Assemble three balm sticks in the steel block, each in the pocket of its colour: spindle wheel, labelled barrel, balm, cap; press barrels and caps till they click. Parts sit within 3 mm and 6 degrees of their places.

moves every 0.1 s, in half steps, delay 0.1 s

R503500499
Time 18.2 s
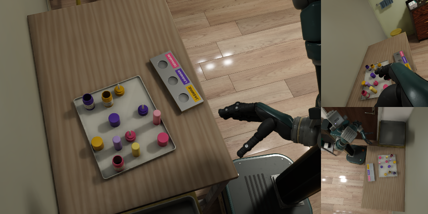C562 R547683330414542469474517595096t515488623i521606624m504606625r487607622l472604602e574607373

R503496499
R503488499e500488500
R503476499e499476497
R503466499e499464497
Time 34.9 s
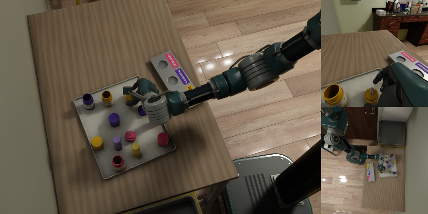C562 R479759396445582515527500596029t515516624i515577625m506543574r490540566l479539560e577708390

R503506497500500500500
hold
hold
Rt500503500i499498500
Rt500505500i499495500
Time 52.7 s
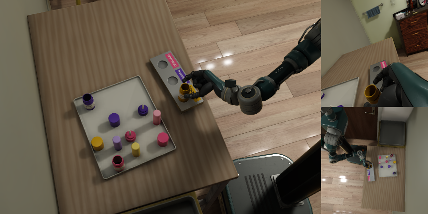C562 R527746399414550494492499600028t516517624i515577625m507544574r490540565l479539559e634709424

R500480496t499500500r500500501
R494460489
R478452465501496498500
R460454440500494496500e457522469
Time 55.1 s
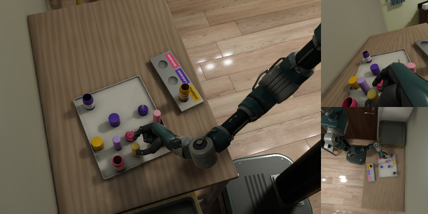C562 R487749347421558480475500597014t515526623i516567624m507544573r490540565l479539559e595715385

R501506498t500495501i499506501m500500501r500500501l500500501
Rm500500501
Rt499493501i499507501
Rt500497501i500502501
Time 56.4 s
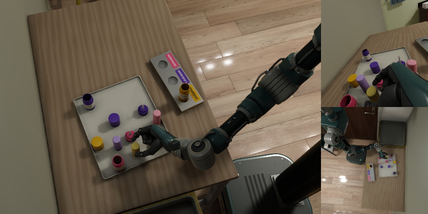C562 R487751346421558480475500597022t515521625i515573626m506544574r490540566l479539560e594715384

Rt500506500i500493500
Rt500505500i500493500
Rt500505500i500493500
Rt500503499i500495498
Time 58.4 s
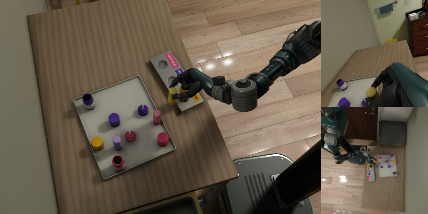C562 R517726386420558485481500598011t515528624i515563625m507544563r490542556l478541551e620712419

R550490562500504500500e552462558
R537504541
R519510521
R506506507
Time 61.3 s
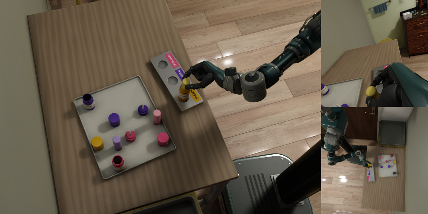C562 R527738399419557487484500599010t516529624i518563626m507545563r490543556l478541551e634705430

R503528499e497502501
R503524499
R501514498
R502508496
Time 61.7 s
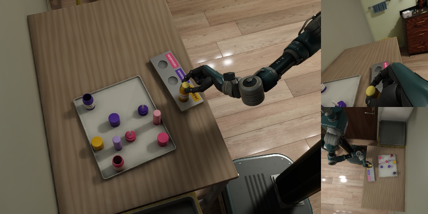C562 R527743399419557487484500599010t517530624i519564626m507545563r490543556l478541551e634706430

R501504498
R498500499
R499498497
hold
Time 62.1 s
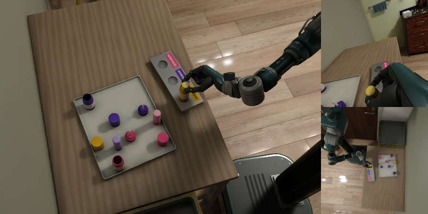C562 R527743399419557487484500599010t518529624i519564626m507545563r490543556l478541551e634706430

R501500498
hold
Rt501521493i501477491
R501498498t500507498i499492498
R501494498t500499500i500501500
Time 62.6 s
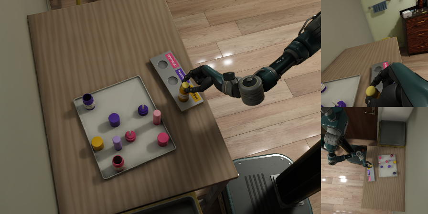C562 R527743399419557487484500599010t517529624i518564626m507545563r490543556l478541551e634706430

Rt500499500i501501500
Rt500499500i501502500
Rt501498500i501502500
Rt500495500i500506500m500499502r500499501l500499501
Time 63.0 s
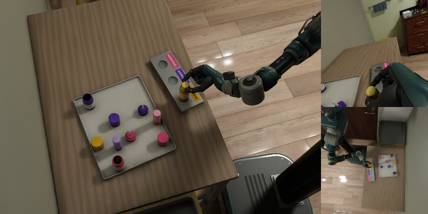C562 R527742399419558487484500599014t517527624i518567626m507545563r490543556l478541551e634706430

R501498498t499494500i498506499m500499506r500497503l501498503
Rm500498507r500498506l501498505
R501496498i498502499m500499507
R498478495t499495500i498505500m500500505r500500503
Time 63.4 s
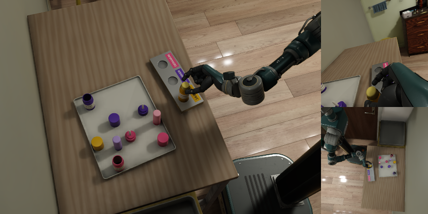C562 R527742399419557487484500599022t516521624i517573625m507543569r490540561l479539555e634706430

R491460490501500498500m500501504r500500502l500500502
R467458465502500494500r500500502e456518480
R443468440503500488500r500500502l500500502
R427494425504500484500r500500502
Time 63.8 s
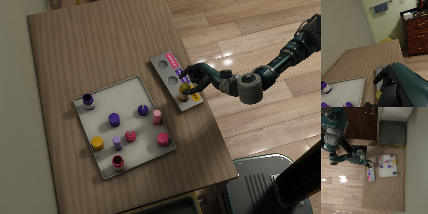C562 R522735394421560487484500599028t515517624i515577625m507544574r490540563l478539558e630708428

R423516420504498484500r500500502l501500502e413534418
R423526420502500486500e410522420
R425528424502500486500r500500501e413512418
R427528425502500484500e413504423
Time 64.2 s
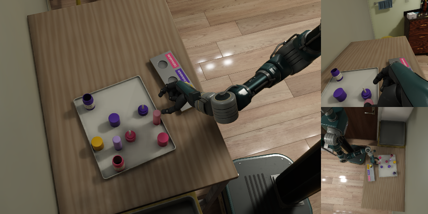C562 R505739377429569489484500599029t515517624i515577625m507544574r490540566l479539560e610715410

R433526427502498486500e407490442
R448520444502500490500e424484458
R465512464503500493500e453488468
R487506479
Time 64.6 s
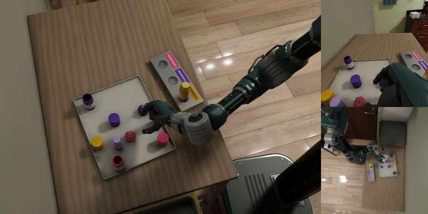C562 R491745364436576490484500599029t515517624i515577625m507544574r490540566l479539560e592714396

R499500493
hold
hold
R493508497
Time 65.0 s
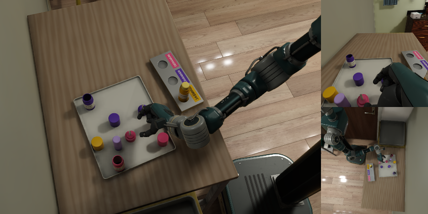C562 R490745362437577490483499599029t515517624i515577625m507544574r490540566l479539560e589713394

R481520494
R471534492
R466544493
R472548495
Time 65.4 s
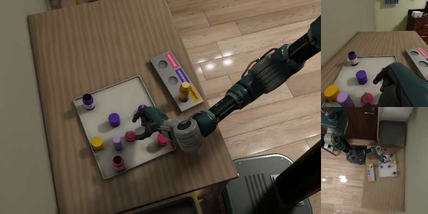C562 R484752361437577490483499599029t515517624i515577625m507544574r490540566l479539560e585712390

R483546495
R495540496
R501528498
R503514499
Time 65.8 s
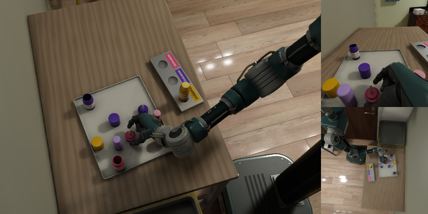C562 R481761360437577490483499599029t515517624i515577625m507544574r490540566l479539560e583711387

R501504498
hold
hold
Rt500503500i500497500
Rt500505500i500495500
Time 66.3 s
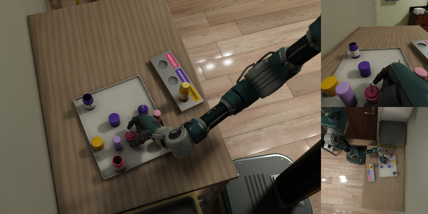C562 R481762360437577490483500599029t515517624i515577625m507544574r490540566l479539560e583711386

Ri500495500
Rt500504500i500495500
Rt500503500i500495500
Rt500503500i500495500
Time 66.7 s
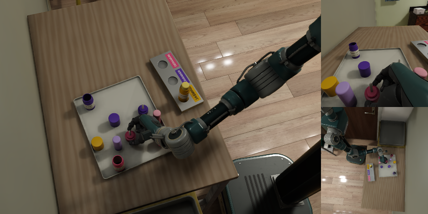C562 R481762360437577490483500599021t515522624i515571625m507544574r490540566l479539560e583711386

Rt500501500i500499500
Rt500505499i501495499m500500499r500500499l500501498
R503496499t500507499i501494499m500500497r500500497l500500497
R503478499t500508499i501492499
R504456502m500500497r500500497l501500497e498498516
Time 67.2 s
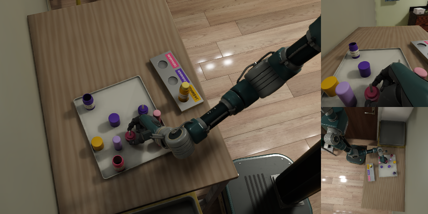C562 R481762360437577490483500599019t515523624i515569626m507544573r490540565l479539558e583711387

R508432516500502500500m500500497r500500497e502500531
R514420538m500500497r500500497l501501498
R525432565500504500500i500492498m500500497r500500497l500500498
R534454585500506500500
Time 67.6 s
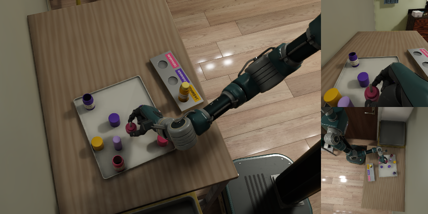C562 R482749365437577490484500599019t515523624i515569626m507544569r490540561l479540555e584712393

R536478595500508500500m500500497r500501498l500501498e537502572
R538496598500508500500e539498572
R537510600500508500500e545496570
R538516598500508500500i501493498r499501499e547492565
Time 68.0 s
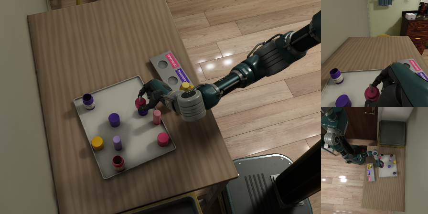C562 R490743385437577493489500599019t515522625i515569626m507544565r490541558l479540553e593712408

R538520598500508500500e548488563
R538520598502506501500e546486562
R536520597502506501500e546482560
R536520597500508500500e544478555
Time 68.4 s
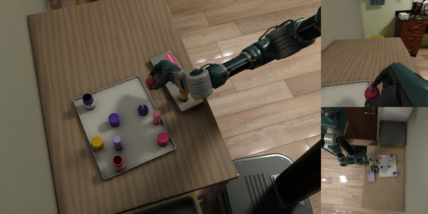C562 R498747407436577497495500600019t515523625i515569625m507544565r490541558l479541552e604710422

R536520595500508500500e541476552
R535520588500506500500e539478546
R526522563500504500500e526484530
R517524537502504501500e514492514
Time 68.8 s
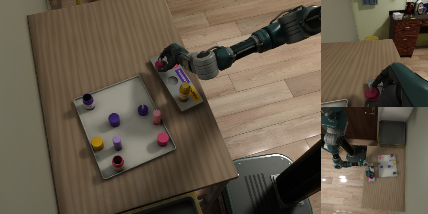C562 R505752429436577500500500600019t515523625i515569625m507544565r490541558l479541552e613705433

R508516516
hold
hold
R501500498
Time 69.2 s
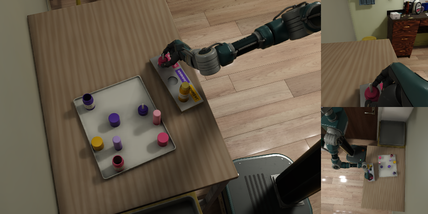C562 R507755434436577501501499600019t515523625i515569625m507544565r490541558l479541552e615704435

R500504500
R500506500
R501508498
R502508496
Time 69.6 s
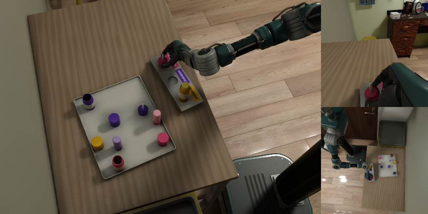C562 R507757434436577501501499600019t515523625i515569625m507544565r490541558l479541552e615704435

R503506499
R503506499
R503506499
R503504499
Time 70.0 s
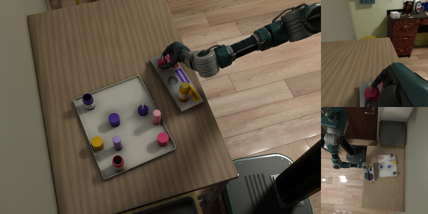C562 R507759434436577501501499600019t515523625i515569625m507544565r490541558l479541552e614705434

R503502499
hold
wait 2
Rt501504499i501497499
Rt501500500i500499500
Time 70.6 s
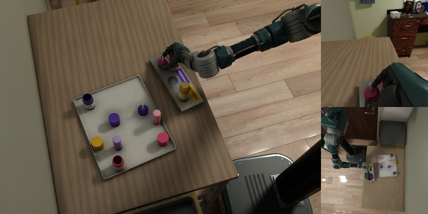C562 R507759434436577501501499600019t515523624i515569625m507544565r490541558l479541552e614705434

Rt500499500i500501500
Rt500498500i500501500
Rt500498500i500502500
Rt500497500i500503500
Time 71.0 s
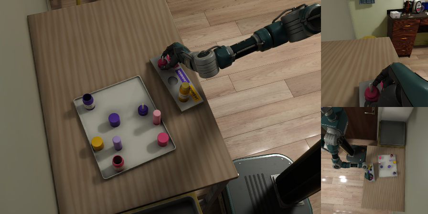C562 R507759434436577501501499600022t515520625i515571625m507544565r490541558l479541552e614705434

Rt500495500i500506500m500500503r500500502l500499502
Rm500500506r500499504l500499503
Rt500498500m500500506
Rm500500505
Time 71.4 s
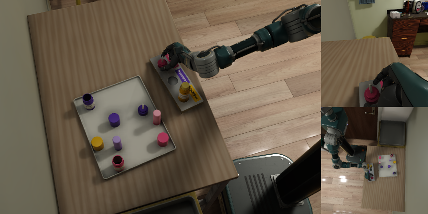C562 R507759434436577501501499600029t515516625i515576625m507544569r490540561l478540555e614705434

Rm499500503r500500502l500500502
Rm499500502r500500502
Rr500500502
Ri500501500m500500501r500500502l501500502
Rr500500502
Rr500500502
Rl500500501
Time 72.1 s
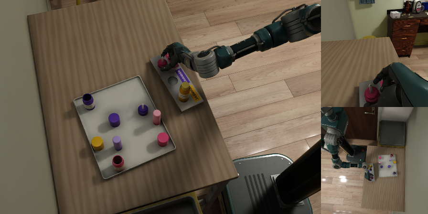C562 R507759434436577501501499600030t515516625i515578625m506544574r490540565l479540558e614705434

R501488498
R502468496
R499448487499498502500
R494430467498496504500e494492510
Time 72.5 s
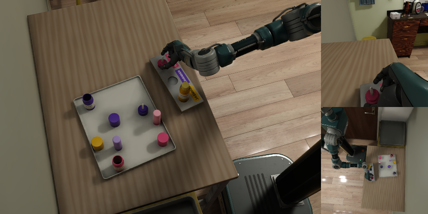C562 R507753433436576501501500600030t515516625i515578625m506544574r490540566l478540559e615704435

R488430445500496506500e484500498
R482444423500494506500e477512477
R478464407501494509500e473522461
R477480399500492511500e472524452
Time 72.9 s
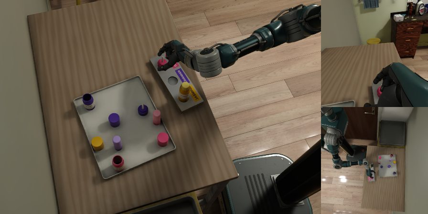C562 R503741420433574498497500600030t515516625i515578625m506544574r490540566l478540559e612705433

R477492399500492511500e474524448
R477498399499492513500e473522445
R477500399497492512500e474520444
R477502399498492510500e474518442
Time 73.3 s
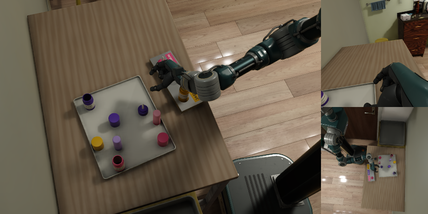C562 R497740398427568494492500600030t515516625i515578625m506544574r490540566l478540559e605711421

R477502399498492510500e472514441
R477502399498492510500e472512441
R478502400497492512500e473508439
R478502400499492513500e471504438
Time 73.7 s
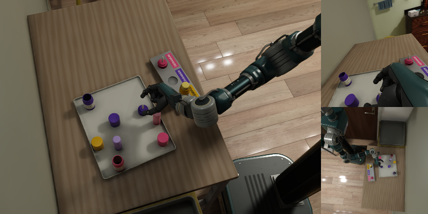C562 R491740376423562489486500599030t515516625i515578625m506544574r490540566l478540559e599714408

R477502399498492510500e470502438
R477502399498492510500e468498435
R478500402498492510500e470494438
R479500405498492510500
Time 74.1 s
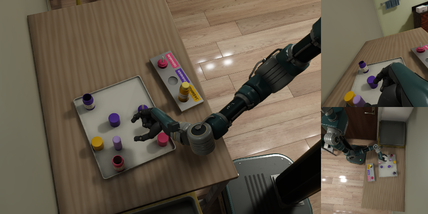C562 R485741354419556483480500598030t515516625i515578625m506544574r490540566l478540559e592715393

R482502419497492507500
R488500441498494506500
R495500465498496504500
hold
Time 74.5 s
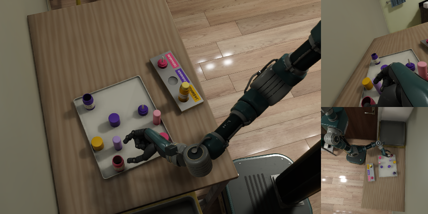C562 R481741338417551479475500597030t515516625i515578625m506544574r490540566l478540559e587713381

R501498498
hold
hold
R503500499
hold
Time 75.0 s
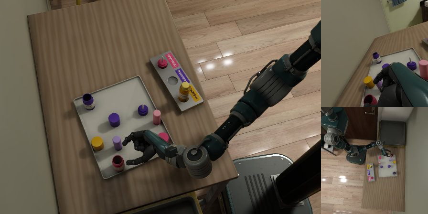C562 R481741337417551478475501597030t515516625i515578625m506544574r490540566l478540559e587712380

hold
R503500499
hold
R503500499
hold
R501500498t500502500i500498500
R492508494t500504500i501496500
R480520492t500502500i500498500
R470532490t500504500i500497500
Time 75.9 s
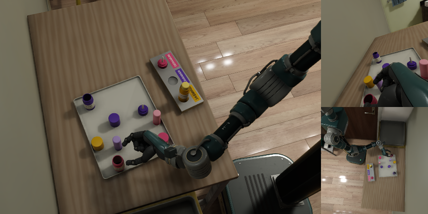C562 R480742337417551478475501597027t515518625i515576625m506544574r490540566l478540559e586712380

R468540489t500499500i499500500e458476476
R480540492t500499500e464480483
R493532497i500501500e476486490
R503518499500500500500e486494497
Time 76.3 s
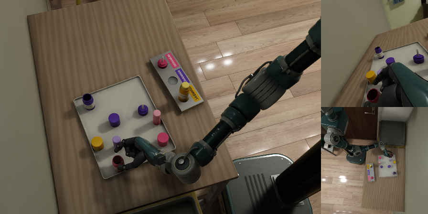C562 R474750335416550478475500597026t515519625i515575625m506544574r490540566l478540559e579708375

hold
hold
hold
Rt500503500i500498500
Rt500506500i500495500
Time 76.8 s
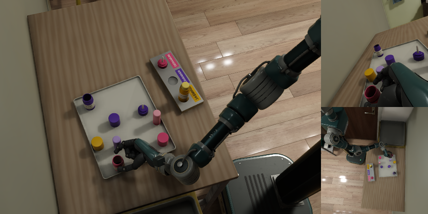C562 R474753335416550478475500597026t515519625i515575625m506544574r490540566l478540559e578707375

hold
Rt500505500i500495500
Rt500505500i500495500
Rt500505500i500495500
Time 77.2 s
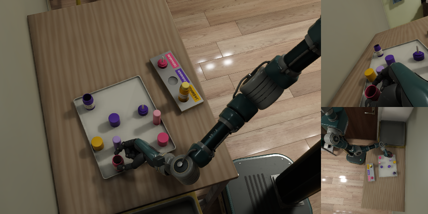C562 R474753335416550478475500597017t515525625i515570625m506544574r490540566l478540559e578707375

Rt500501500i500499500
Rt500505499i500495499m500500499r500500499l501500499
R503496499t500507498i501493498m500500497r500500497l501500497
R503478499t500509498i501491498
R503456499m500500497r500500497l500500498
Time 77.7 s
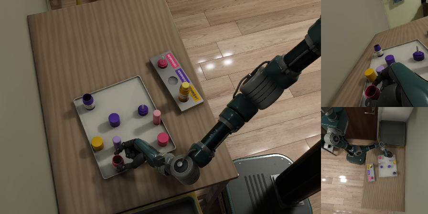C562 R474753335416550478475500597015t515526625i515569625m506544573r490540565l479540558e578707375

R505432504m500500497r500500497l500500498
R507418514502502501500t501508498m500500497l500501498
R517426542501504503500m500500497r500500497l501501498
R527450570499506502500e523514566
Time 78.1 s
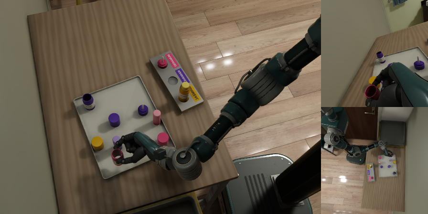C562 R474739337416551479476500597015t515526625i515569625m506544569r490540561l478540555e579709380

R532472589500506500500m500500497r500501498l500501498e528514574
R533488594500506500500e534512575
R535496594500508500500e537508572
R535498594501508503500m500501499r500501499e538504570
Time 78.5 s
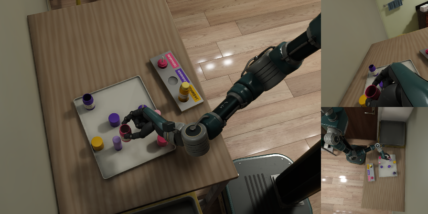C562 R480732355416550482480500598015t515526624i515569625m506544565r490541558l478541553e586712395

R535498593501508503500e538500570
R535496593500508500500e538496570
R535496594500508500500e539490568
R535498594500508500500e542486567
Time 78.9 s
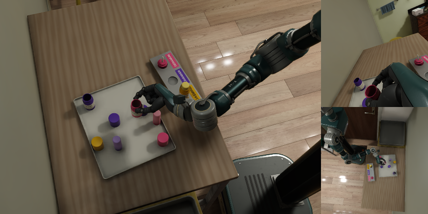C562 R488731376414550487485500599015t515526624i515569625m506545564r490542558l478541552e595712411

R535498594500508500500e542482567
R535496594502508501500e540478566
R535496594502508501500e540474566
R535496594500508500500e543474559
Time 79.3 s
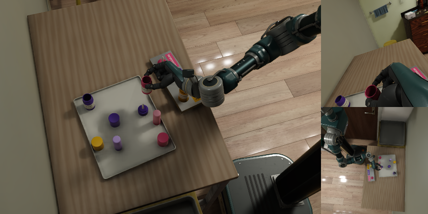C562 R495731398414550492491500600015t515526624i515569625m506545564r490542558l478541552e604708426

R535496594500508500500e556482543
R534496592500508500500e564488524
R532496589500508500500e564490513
R531498582502508501500e561496504
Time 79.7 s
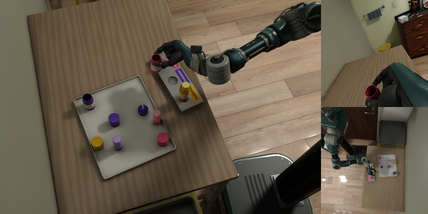C562 R503730419414550497497500600015t515526624i515569625m506545564r490542558l478541552e616704435

R523508559502506501500e543498500
R514516534
R507510516
R503502503
